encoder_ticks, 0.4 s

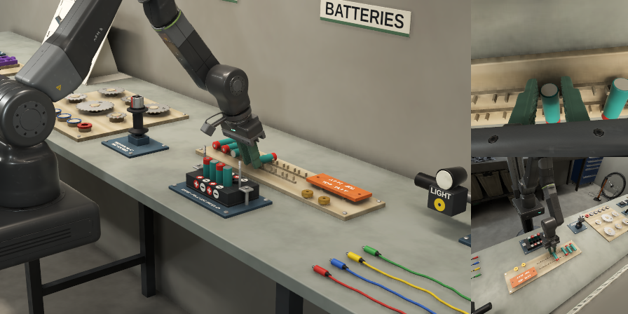R joints -1 51 90 0 19 1, 627 -57 32, 34 0 -94, 0 100 0, 26. Torso joints 503. Camera -532 -1463 693, 58 74 -34, 79 -62 1
2038,2625,3077,2043,2263,2060,26,503

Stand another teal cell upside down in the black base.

2039,2615,3079,2038,2276,2063,9,503
